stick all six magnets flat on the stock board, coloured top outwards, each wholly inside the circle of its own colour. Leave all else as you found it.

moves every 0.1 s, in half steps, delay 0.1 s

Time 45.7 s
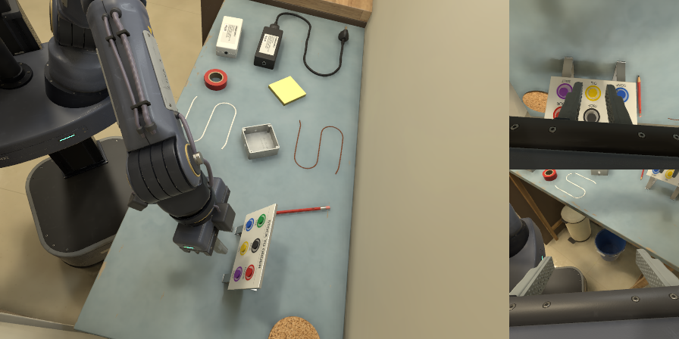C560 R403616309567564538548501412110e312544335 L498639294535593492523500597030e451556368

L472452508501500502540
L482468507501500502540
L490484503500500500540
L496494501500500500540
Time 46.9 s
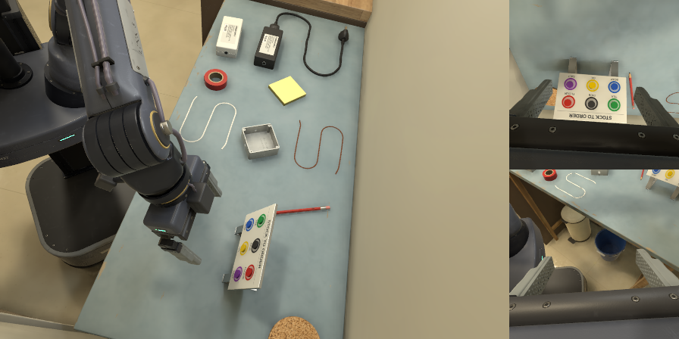C560 R403616308567564538548501412110e312544335 L493630295534594493523499597109e449553371

hold
hold
hold
hold
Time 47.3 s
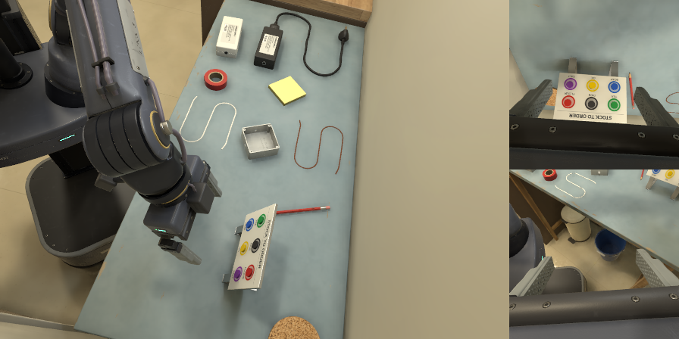C560 R403616308567564538548501412110e312544335 L493630295534594493523499597109e449553371

done
